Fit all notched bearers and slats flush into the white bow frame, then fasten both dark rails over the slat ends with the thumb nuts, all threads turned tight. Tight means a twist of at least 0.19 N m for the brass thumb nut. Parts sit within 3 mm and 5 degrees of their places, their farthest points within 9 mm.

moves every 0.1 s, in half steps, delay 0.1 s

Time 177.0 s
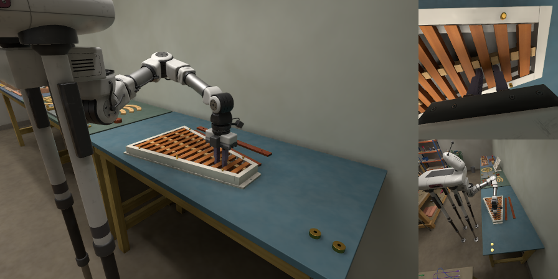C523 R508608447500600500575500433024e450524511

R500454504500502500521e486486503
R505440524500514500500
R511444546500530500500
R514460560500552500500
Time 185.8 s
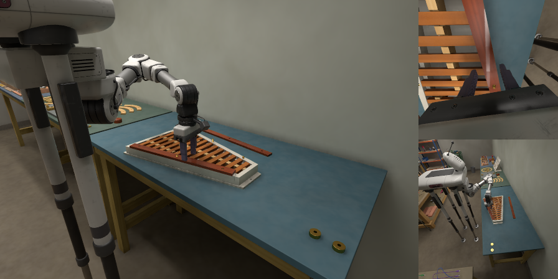C523 R480599452499600500451500413049e422526520

R550472587500508500500
R559488601500510500500
R563496607500514500500
R563500607500514500500
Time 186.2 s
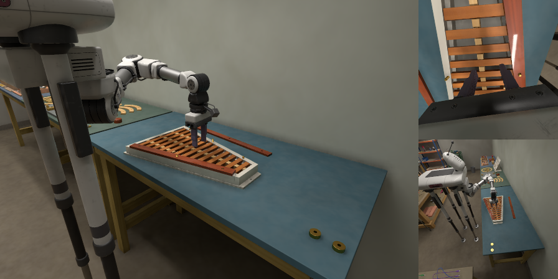C523 R491595472499600499444499417049e416528521

R563500607500514500500
R563500607503516499500
R563500607503516499500
R563500607501514498500
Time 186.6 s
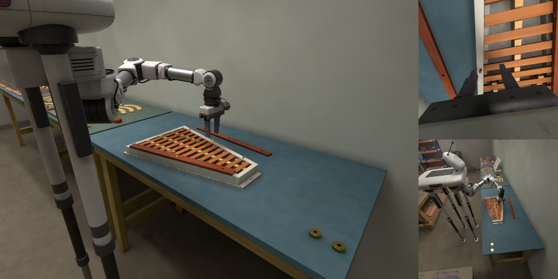C523 R504595494499600500436499423049e419530521

R564500605500514500500
R564502605501514498500
R562506600503512499500
R555516591503510499500
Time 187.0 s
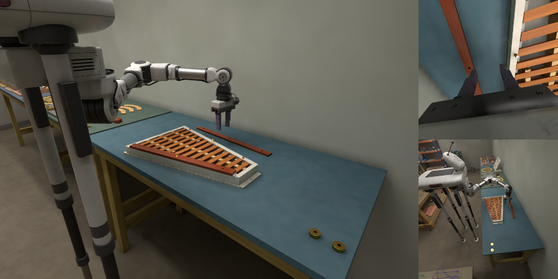C523 R516595515499600499429499430049e427534521

R542532566
R527546544501504498500
R513546521
R506538507
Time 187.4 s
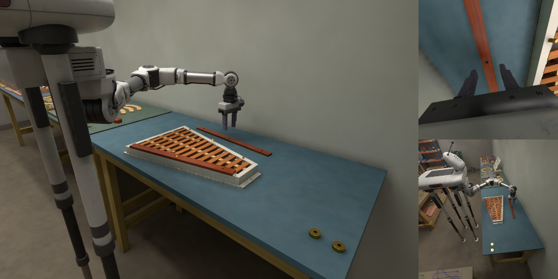C523 R522603526500600499426499432049e433539520

R503522499
hold
hold
hold
R500514500
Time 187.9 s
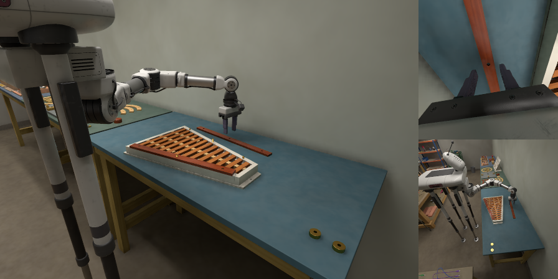C523 R523606526500600500426500432049e433540520

R500528500501500503500
R498540499
R500540500
R498536499
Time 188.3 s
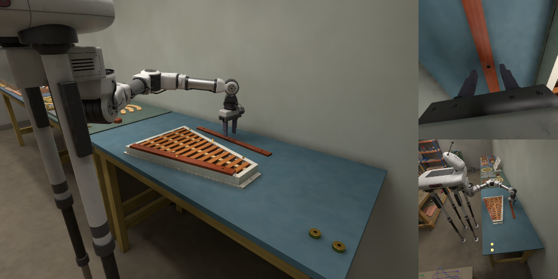C523 R523612525499600500426499432049e434543520

R500526500
R500514500
hold
hold
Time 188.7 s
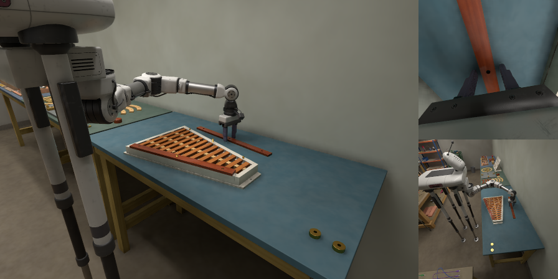C523 R523616525499600500426499432049e434545520

R500500500500500500460
R500500500500500500460
R500500500500500500460
hold
R500500500500500500460
hold
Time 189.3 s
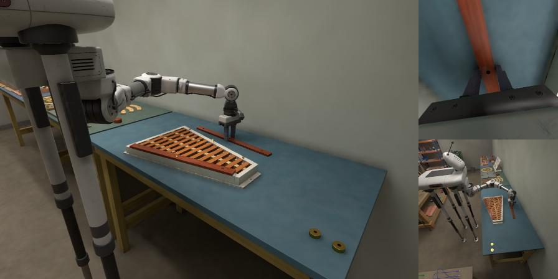C523 R523616525499600500426499432031e434545520

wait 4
R500482500
R500462500
R500436500
R496420494
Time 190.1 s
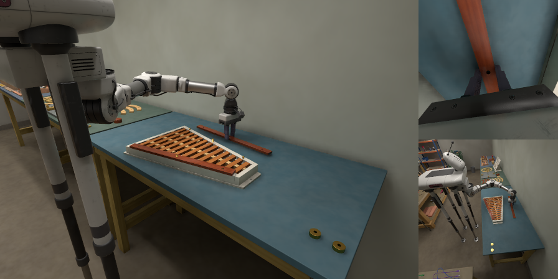C523 R522612526499600500426499432031e434541520

R480416470500502500500
R459426443500506500500e456464505
R442452421500510500500
R434478409500512500500
